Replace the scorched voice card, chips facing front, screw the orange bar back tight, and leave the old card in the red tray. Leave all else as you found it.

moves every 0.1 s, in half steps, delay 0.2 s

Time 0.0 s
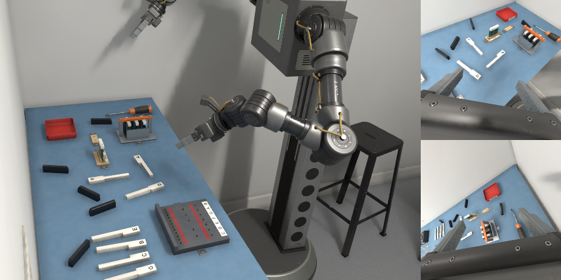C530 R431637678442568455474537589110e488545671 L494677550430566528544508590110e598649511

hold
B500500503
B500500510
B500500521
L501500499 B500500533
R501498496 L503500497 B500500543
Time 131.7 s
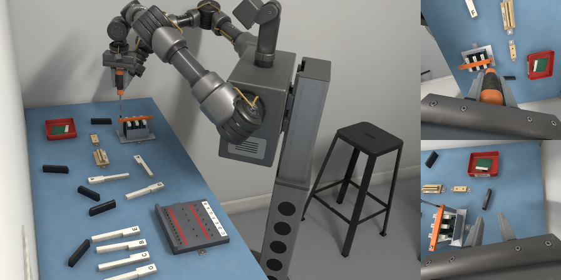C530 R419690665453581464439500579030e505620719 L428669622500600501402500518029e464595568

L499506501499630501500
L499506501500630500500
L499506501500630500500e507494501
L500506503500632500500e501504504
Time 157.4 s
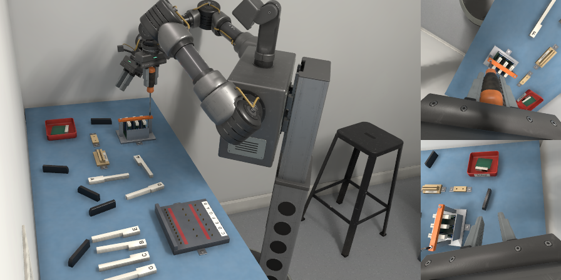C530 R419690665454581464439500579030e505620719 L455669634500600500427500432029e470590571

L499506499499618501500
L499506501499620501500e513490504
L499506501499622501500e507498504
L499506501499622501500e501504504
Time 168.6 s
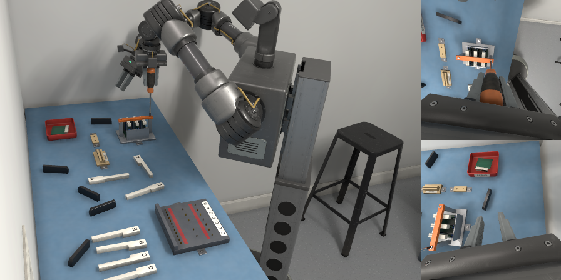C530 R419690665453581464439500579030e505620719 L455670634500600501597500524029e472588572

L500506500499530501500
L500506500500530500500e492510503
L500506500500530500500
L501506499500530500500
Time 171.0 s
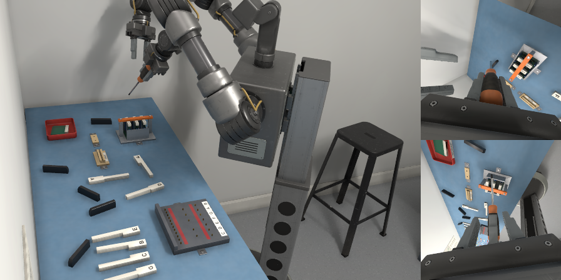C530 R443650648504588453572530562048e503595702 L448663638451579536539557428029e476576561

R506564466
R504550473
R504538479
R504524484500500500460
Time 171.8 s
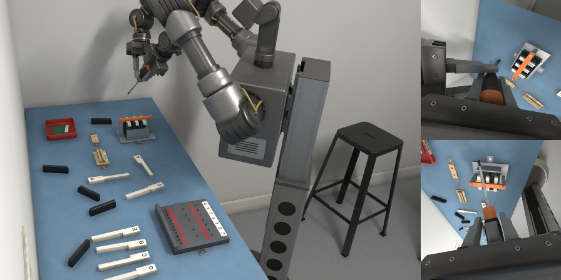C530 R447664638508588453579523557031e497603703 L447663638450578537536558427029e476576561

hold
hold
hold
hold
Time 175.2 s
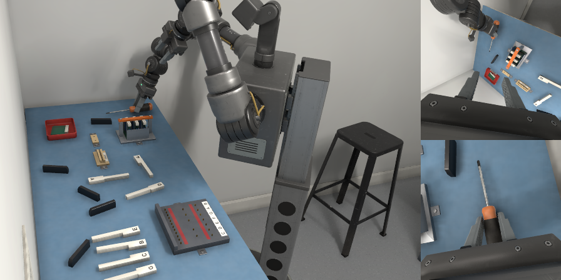C530 R434720677461591484462500593029e505628721 L464637627449578536536558427048e491559544

hold
hold
hold
hold
R500500500
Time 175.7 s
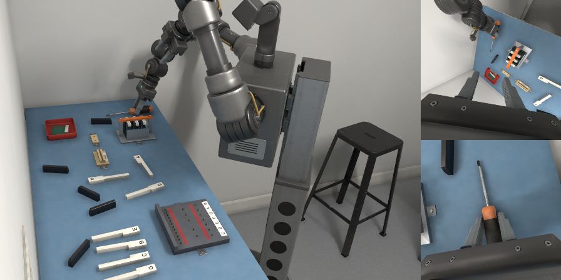C530 R434722677461591484462500593029e505630721 L464637626449578536536558427048e491559544

hold
hold
hold
R500500500500500500520
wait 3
R500498500
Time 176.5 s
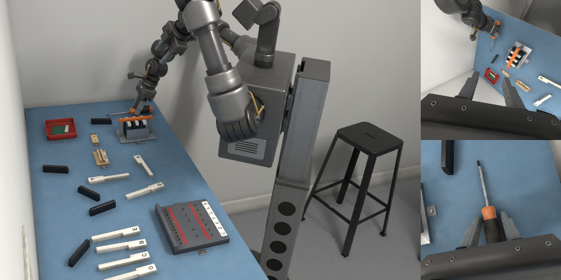C530 R434722677461591484462500593048e505630721 L464637626449578536536558427048e491559544

R508480503
R520456506
R530428510
R533408510
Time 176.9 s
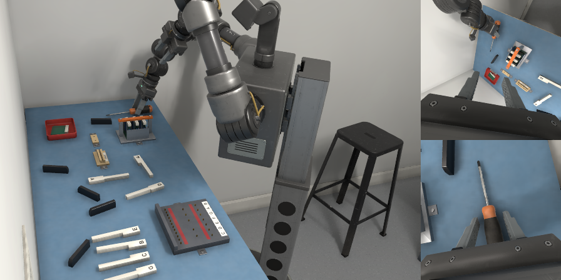C530 R434720677461591484462500593049e506629721 L463637626449578536536558427048e491559544

R528402511
R524404510e542440508
R520412508
R518422507
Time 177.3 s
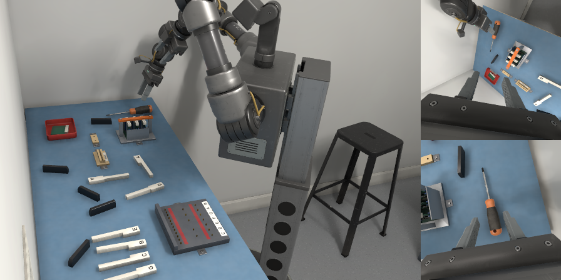C530 R440702679460590484462500593049e514621725 L464637626449578536536558427048e491559544

R514436506
R511448506
R507468501
R503486500 L500500500
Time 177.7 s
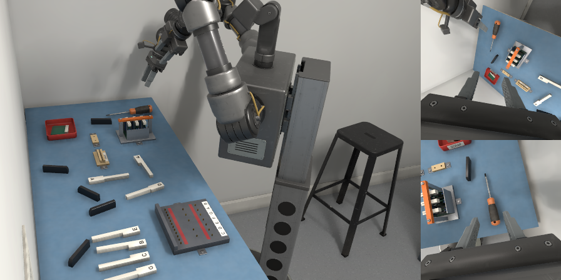C530 R444687681461590484462500593049e521612725 L464637626449578536536558427048e491560544

hold
hold
hold
hold
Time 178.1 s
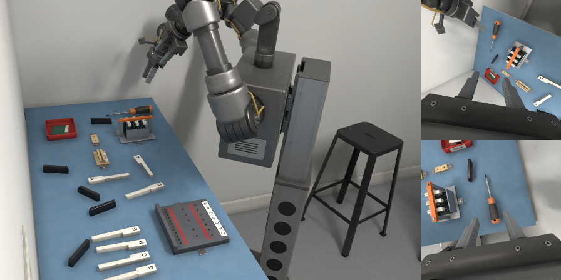C530 R444685681461591484462500593049e522610725 L464637626449578536536558427048e491560544

hold
hold
hold
hold
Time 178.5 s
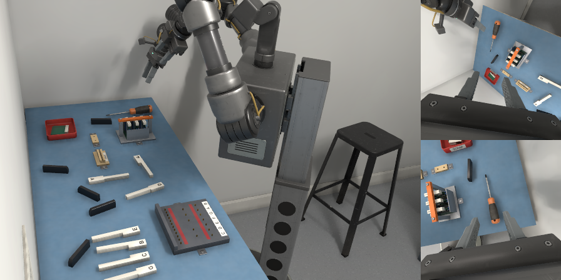C530 R444685681461591484462500593049e522610725 L464637627449578536536558427048e491560544

hold
hold
hold
hold
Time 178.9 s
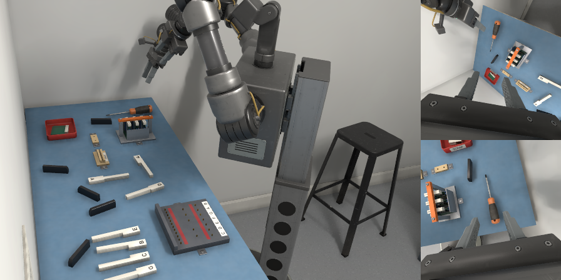C530 R444685681461591484462500593049e522610725 L464637627449578536536558427048e491560544

done
